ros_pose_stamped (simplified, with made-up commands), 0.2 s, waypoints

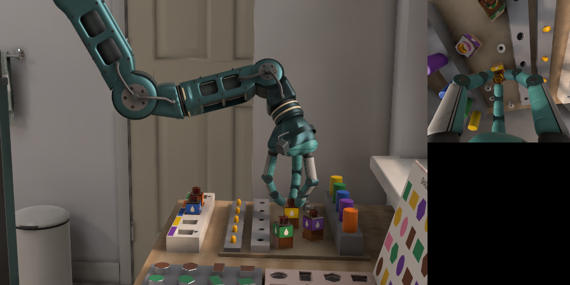R 540 9 70, 0 0 -100, -71 71 0, 22, tips 0 -19 153, 18 10 153, -16 9 153. Base. Camera 471 -1232 422, -7 98 -19, 100 7 0
pose: {position: {x: 0.5404, y: 0.0090, z: 0.0696}, orientation: {x: -0.383, y: 0.924, z: -0.001, w: 0.000}}
gripper: {position: 0.0224}
thumb: {thumb_x: 0.0000, thumb_y: -0.0194, thumb_z: 0.1530}
index: {index_x: 0.0175, index_y: 0.0101, index_z: 0.1530}
middle: {middle_x: -0.0163, middle_y: 0.0094, middle_z: 0.1528}
base: {forward: 0.0000, left: 0.0000, turn_left: 0.000}

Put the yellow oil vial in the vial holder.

pose: {position: {x: 0.5405, y: 0.0090, z: 0.0697}, orientation: {x: -0.383, y: 0.924, z: -0.001, w: 0.000}}
gripper: {position: 0.0120}
thumb: {thumb_x: 0.0000, thumb_y: -0.0134, thumb_z: 0.1529}
index: {index_x: 0.0126, index_y: 0.0071, index_z: 0.1529}
middle: {middle_x: -0.0114, middle_y: 0.0065, middle_z: 0.1528}
base: {forward: -0.0002, left: 0.0000, turn_left: 0.000}
